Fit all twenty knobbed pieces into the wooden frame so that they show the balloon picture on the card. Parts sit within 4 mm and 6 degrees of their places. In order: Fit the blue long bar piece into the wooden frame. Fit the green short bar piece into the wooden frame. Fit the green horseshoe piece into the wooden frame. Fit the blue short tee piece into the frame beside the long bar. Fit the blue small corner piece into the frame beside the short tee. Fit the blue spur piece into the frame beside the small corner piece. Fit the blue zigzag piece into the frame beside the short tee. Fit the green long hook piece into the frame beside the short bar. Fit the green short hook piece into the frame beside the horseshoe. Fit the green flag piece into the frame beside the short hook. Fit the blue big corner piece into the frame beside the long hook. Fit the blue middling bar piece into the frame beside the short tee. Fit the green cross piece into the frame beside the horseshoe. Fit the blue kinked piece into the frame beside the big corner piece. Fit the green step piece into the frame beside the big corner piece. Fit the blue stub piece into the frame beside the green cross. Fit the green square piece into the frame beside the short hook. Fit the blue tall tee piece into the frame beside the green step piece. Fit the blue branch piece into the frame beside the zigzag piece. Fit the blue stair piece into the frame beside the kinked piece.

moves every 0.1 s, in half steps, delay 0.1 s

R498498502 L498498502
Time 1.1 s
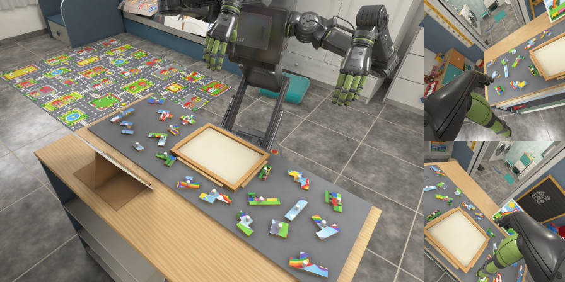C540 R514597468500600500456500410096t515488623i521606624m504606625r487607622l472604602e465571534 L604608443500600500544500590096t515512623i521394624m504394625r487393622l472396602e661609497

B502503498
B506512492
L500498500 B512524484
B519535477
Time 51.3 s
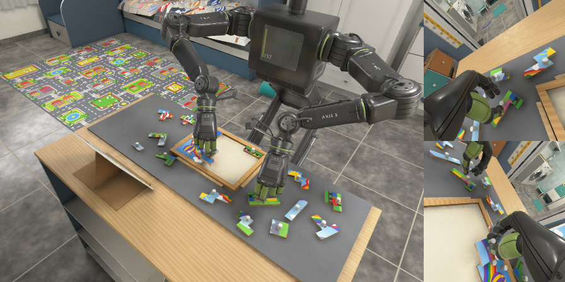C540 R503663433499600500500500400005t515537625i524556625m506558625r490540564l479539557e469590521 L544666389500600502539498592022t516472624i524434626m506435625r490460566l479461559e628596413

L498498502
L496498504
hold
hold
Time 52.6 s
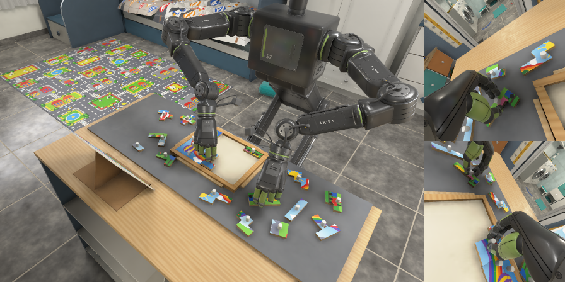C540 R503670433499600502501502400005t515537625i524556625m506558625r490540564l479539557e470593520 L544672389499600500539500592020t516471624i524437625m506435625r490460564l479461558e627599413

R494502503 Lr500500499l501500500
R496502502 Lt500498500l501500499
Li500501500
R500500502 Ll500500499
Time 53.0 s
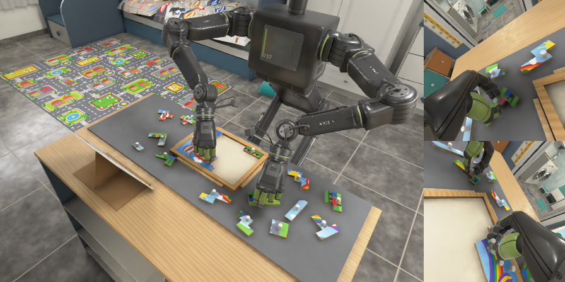C540 R502671433499600502502502400005t515537625i524556625m506558625r490540564l479539557e470594520 L544673389499600500539500592019t515470624i524436625m506436625r490460564l479461558e627600413

Lt500499500i500499500m500501500r500500502l500500501
Lt500501500i500500501m500500501l500500502
Lm500499500
Li500501500m500499500r500500501
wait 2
R498500504
hold
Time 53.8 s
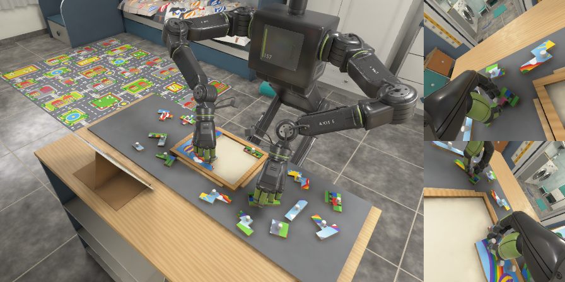C540 R502671433499600502502502400005t515537625i524556625m506558625r490540564l479539557e470595520 L544673389499600500539500592019t515470624i524437625m506436625r490460566l479461560e627599413

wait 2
Rt501501500i500499500 Lt500496500i500504500m500505500
Rt500499500i500499500
Rt500498500i500502500m500502500 Lt500496500i500505500m500505500
Rt500496500i500505500m500505500 Lt500496500i500505500m500505500
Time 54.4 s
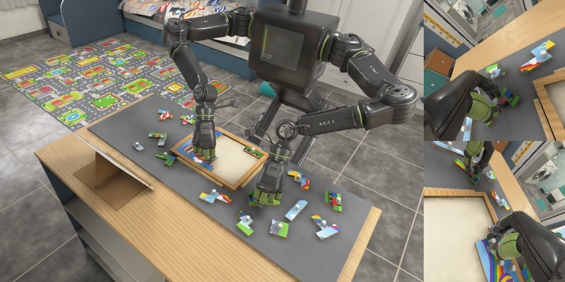C540 R502671433499600502502502400005t515537625i524556625m506558625r490540564l479539557e470595520 L544673389499600500539500592014t515468624i524439625m506439625r490460566l479461560e627599413

Rt500492500i501510500m500509500r500500501l500500501 Li500505500m500505500
Rt500492500i500510500 Lt500497500i500505500m500505500
Rt500492500i499509500m500503501r500500502l500500502 Lt500501500i500505500
Rt500494500i499502500 Lt500498499i500501499m500501499r500500499l500500499
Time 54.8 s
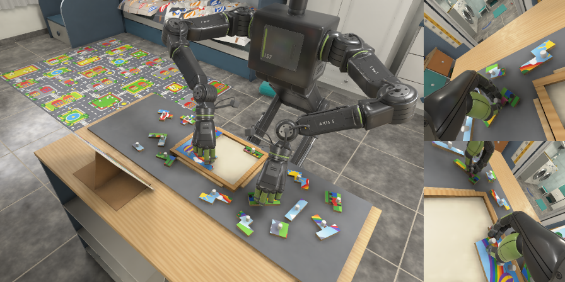C540 R502672433499600502502502400019t515531624i525564625m506565625r490540564l479539558e470595520 L544673389499600500539500592006t515465624i524444626m506444626r490460566l479461560e627599413

hold
Rt500500499i500498500 Lr500500498l500500498
R500494504t500502500
R500484504t500503500
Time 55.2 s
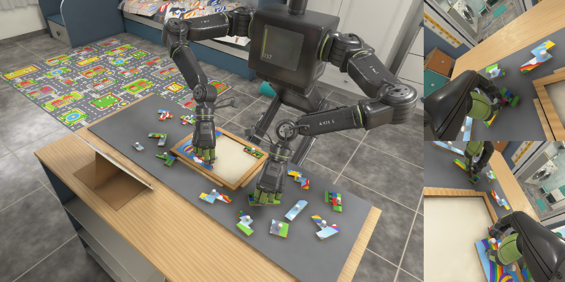C540 R502671433499600502502502400025t515525624i524566625m506565625r490540566l479539559e470595520 L544673389499600500539500592006t515465624i524445625m507444625r490460565l478461559e627599413

R498472502
R498464502500502500500
R492466503500516500500
R480474504498534500500e500482502
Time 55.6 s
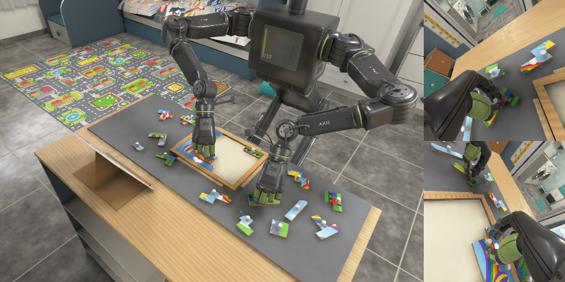C540 R502667433499600502501502400022t515528624i524566625m506566626r490540566l479539559e469592521 L544673389499600500539500592006t516465624i524444625m507444625r490460564l478461558e627600413

R466486505498552502500
R456492506500570502500
R453496509498580500500 L500490502
R449498509498580502500 L500478502
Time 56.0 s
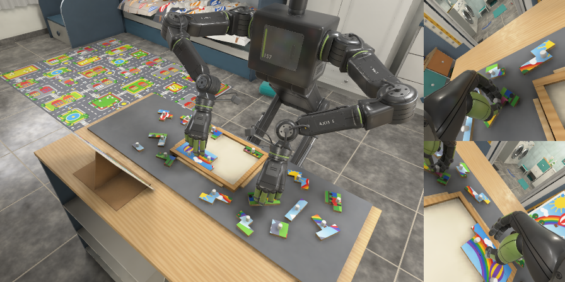C540 R495663434499600502463501407022t515528624i524566625m506566626r490540566l479539559e470589521 L544673389499600500539500592006t516465624i524444625m507444625r490460564l478461558e627600413

R448498507498582502500 L498462504
R450498507498582500500 L499450506
R451498509500582500500 L498450518500506498500e506474501
R449498509500582500500 L496462541500516500500e508476501
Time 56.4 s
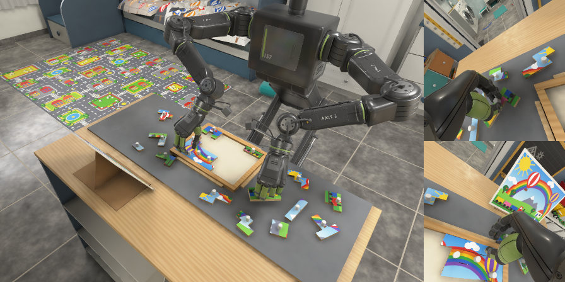C540 R484663436500600500416500446022t515528624i524566625m506566626r490540566l479539559e473591516 L544666389499600500539500592006t516465624i524444625m507444625r490460564l478461558e628597413

R451498509500582502500 L493478567500524500500
R450498507498582502500 L489492590500532500500
R451506509498580500500 L488498600500538500500
R451508509498576500500 L488498602500538500500
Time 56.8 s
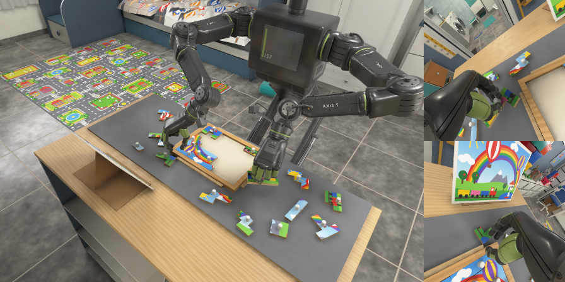C540 R473663437500600500400500507022t515528624i524566625m506565626r490540566l479539559e479595507 L543661403499600500555500584006t516465624i524444625m507444625r490460564l478461558e630594413

R461510508500564500500 L487498604500538500500
R475508507500544500500 L487500606502540500500e482494498
R484504504500524500500 L488502602502538500500
L490506598500536500500
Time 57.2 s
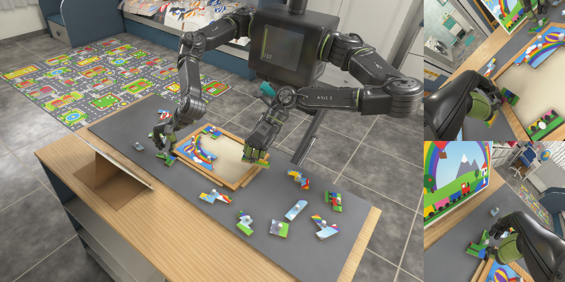C540 R464665438500600500414500552022t515528624i524566625m506565626r490540566l479539559e487600500 L540661425499600500577500564006t516465624i524444625m507444625r490460564l478461558e628594413

L490510581500530500500
L494510557502520500500
L497506530502512500500
R500498502 L499502514
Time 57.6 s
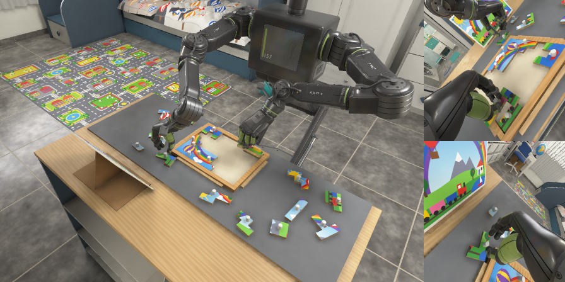C540 R463666439500600500417500555022t515528624i524566625m506565626r490540566l479539559e488601499 L538663442500600501589500545006t516465624i524444625m507444625r490460564l478461558e622596412

L500498504
hold
hold
hold
R500508504m500499500 L494500501498504500500
